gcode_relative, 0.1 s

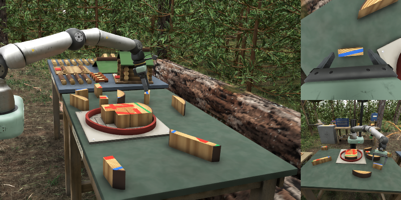R 764 278 89, 28 -12 -95, -40 -92 0, 107. Base. Camera 170 -1289 497, 35 89 -28, 93 -36 4

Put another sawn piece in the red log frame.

G91 G1 X0.0 Y-0.1 Z-7.6 A0.2 B-0.2 C0.2 S106.5
